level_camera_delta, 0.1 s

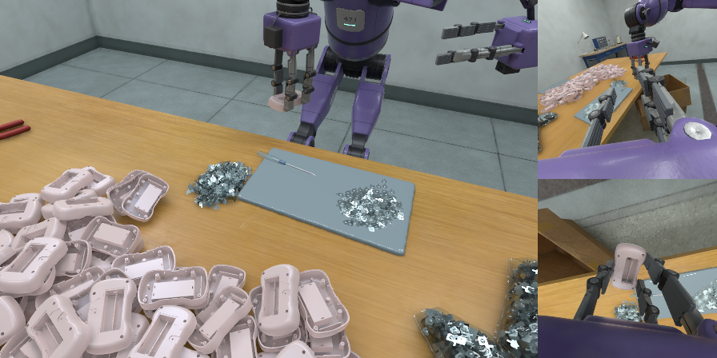R 49 343 734, 0 100 -1, 68 0 -73, 48. L 383 235 717, -98 9 -15, -15 1 99, 44. Camera 1193, 1 63 78, 100 -2 0

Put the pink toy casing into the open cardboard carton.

R468499541501517500492 L500500500500500500500
